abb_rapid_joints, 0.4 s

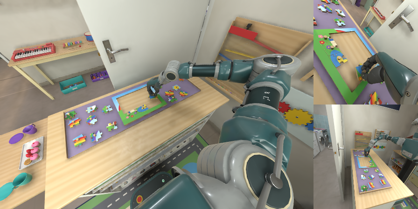R joints 104 75 -118 111 79 -40 17, 518 -269 65, -1 1 -100, 91 42 -1, 4, tips 15 38 124, 24 57 125, 7 58 125, -10 41 61, -21 40 55. Torso joints 622. Base. Camera 117 -45 540, 53 -33 -78, -53 -85 0
MoveAbsJ [104.3,74.5,-117.9,111.0,78.8,-39.8,16.5], vmax, fine, tool0;
g_MoveTo 4.5;
Set_thumb [15.1,37.9,124.2];
Set_index [23.9,57.0,125.4];
Set_middle [6.7,57.8,125.3];
Set_ring [-9.9,40.7,60.7];
Set_little [-21.4,40.1,55.1];
Set_torso [622.2];
Set_base [0.0,0.0,0.0];

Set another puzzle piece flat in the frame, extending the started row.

MoveAbsJ [102.1,73.9,-116.7,114.1,89.3,-38.5,-2.1], vmax, fine, tool0;
g_MoveTo 0.0;
Set_thumb [15.1,41.9,123.2];
Set_index [23.6,54.9,124.6];
Set_middle [6.6,55.4,124.2];
Set_ring [-10.1,40.6,60.9];
Set_little [-21.1,40.1,55.0];
Set_base [0.0,-0.1,0.0];
